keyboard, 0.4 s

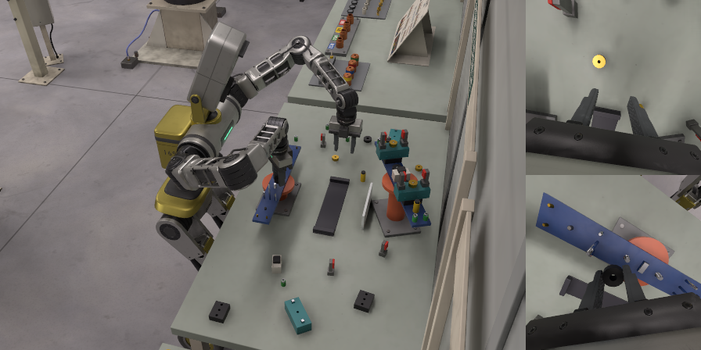R -10 1218 1423, 0 100 -1, -42 1 91, 30. L 229 1263 1632, -1 100 -1, 95 1 -30, 48. Base. Camera 2206, -3 64 76, 100 5 0

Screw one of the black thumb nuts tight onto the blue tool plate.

R> a12 f6 w18 k1 q2 x10 L> d74 f22 w86
